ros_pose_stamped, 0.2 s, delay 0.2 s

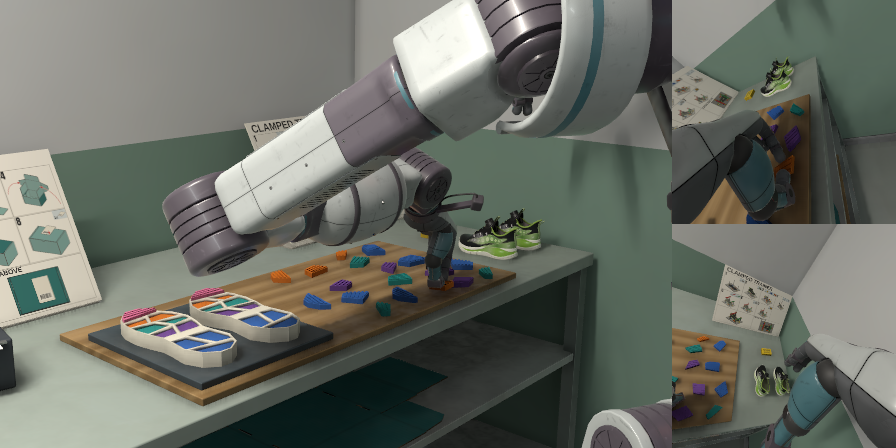R 651 -183 333, 0 0 -100, 100 0 0, 119, tips 21 -14 152, 30 130 154, 6 130 155. L 591 43 26, -1 0 -100, -84 54 0, 5, tips 24 -39 133, 27 -74 135, 9 -54 88. Base. Camera -872 719 539, 92 -30 -24, -31 -95 0
right_pose: {position: {x: 0.6509, y: -0.1832, z: 0.3333}, orientation: {x: 0.707, y: 0.707, z: 0.000, w: 0.000}}
right_gripper: {position: 0.1190}
right_thumb: {thumb_x: 0.0213, thumb_y: -0.0136, thumb_z: 0.1519}
right_index: {index_x: 0.0299, index_y: 0.1296, index_z: 0.1536}
right_middle: {middle_x: 0.0057, middle_y: 0.1303, middle_z: 0.1545}
left_pose: {position: {x: 0.5908, y: 0.0426, z: 0.0256}, orientation: {x: 0.481, y: -0.877, z: 0.000, w: 0.003}}
left_gripper: {position: 0.0045}
left_thumb: {thumb_x: 0.0241, thumb_y: -0.0388, thumb_z: 0.1329}
left_index: {index_x: 0.0270, index_y: -0.0735, index_z: 0.1354}
left_middle: {middle_x: 0.0086, middle_y: -0.0540, middle_z: 0.0883}
base: {forward: 0.0000, left: 0.0000, turn_left: 0.000}

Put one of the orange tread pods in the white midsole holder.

right_pose: {position: {x: 0.6507, y: -0.1832, z: 0.3332}, orientation: {x: 0.707, y: 0.707, z: 0.000, w: 0.000}}
left_pose: {position: {x: 0.5831, y: 0.0872, z: 0.0472}, orientation: {x: 0.517, y: -0.856, z: 0.000, w: 0.002}}
left_gripper: {position: 0.0000}
left_thumb: {thumb_x: 0.0252, thumb_y: -0.0449, thumb_z: 0.1311}
left_index: {index_x: 0.0281, index_y: -0.0685, index_z: 0.1335}
left_middle: {middle_x: 0.0086, middle_y: -0.0541, middle_z: 0.0815}
base: {forward: 0.0000, left: -0.0001, turn_left: 0.000}
